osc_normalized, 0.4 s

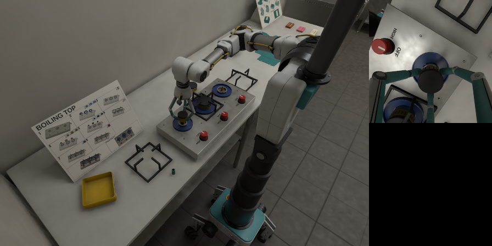R 431 20 116, 0 0 -100, 100 -1 0, 44, tips 0 -28 198, 25 15 199, -24 14 198. Base. Camera -93 636 946, 43 -52 -73, -76 -65 1

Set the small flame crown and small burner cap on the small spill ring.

[0.001, 0.003, -0.059, 0.000, 0.000, 0.000, 0.67, 0.000, 0.000, 0.000, 0.000, 0.000, 0.000, 0.010, 0.008, -0.007, 0.000, 0.000, 0.000]
